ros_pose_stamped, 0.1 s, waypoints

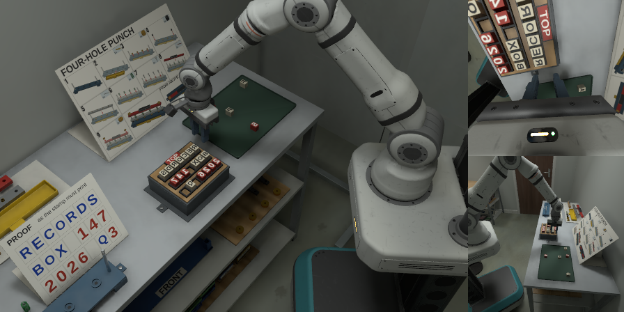R 580 -162 861, 0 0 -100, 73 -69 0, 30. Base. Camera 440 863 1948, 3 -66 -75, -100 -5 1
pose: {position: {x: 0.5805, y: -0.1620, z: 0.8613}, orientation: {x: -0.919, y: -0.395, z: 0.002, w: 0.000}}
gripper: {position: 0.0298}
base: {forward: 0.0000, left: 0.0000, turn_left: 0.000}

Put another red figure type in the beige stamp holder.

pose: {position: {x: 0.5711, y: -0.2914, z: 0.8334}, orientation: {x: -0.929, y: -0.370, z: 0.002, w: 0.000}}
base: {forward: -0.0008, left: 0.0000, turn_left: 0.000}
